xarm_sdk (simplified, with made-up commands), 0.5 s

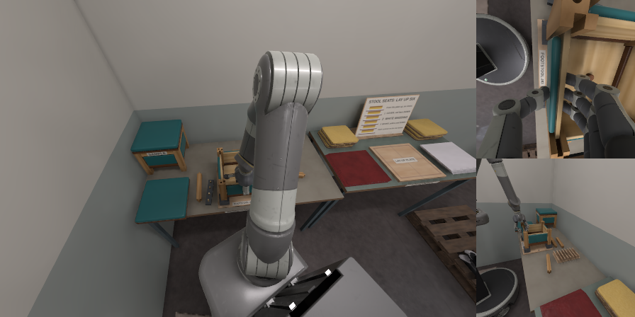R 405 -165 193, 16 -8 -98, 90 -40 18, 18, tips 0 -21 174, 30 20 177, 0 20 177, -30 20 177. Base. Head -32 49. Camera 7 116 969, 56 -34 -75, -52 -85 0
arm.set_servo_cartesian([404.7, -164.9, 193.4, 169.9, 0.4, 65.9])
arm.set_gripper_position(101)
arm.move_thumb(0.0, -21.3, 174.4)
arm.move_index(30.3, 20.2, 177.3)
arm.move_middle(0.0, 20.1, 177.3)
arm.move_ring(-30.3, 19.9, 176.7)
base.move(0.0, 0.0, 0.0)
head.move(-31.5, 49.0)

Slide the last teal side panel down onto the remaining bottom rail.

arm.set_servo_cartesian([404.6, -165.0, 191.4, 169.7, 0.5, 65.9])
arm.set_gripper_position(107)
arm.move_thumb(0.0, -23.1, 174.6)
arm.move_index(30.3, 21.8, 177.3)
arm.move_middle(0.0, 21.7, 177.5)
arm.move_ring(-30.3, 21.5, 176.8)
head.move(-31.3, 49.0)
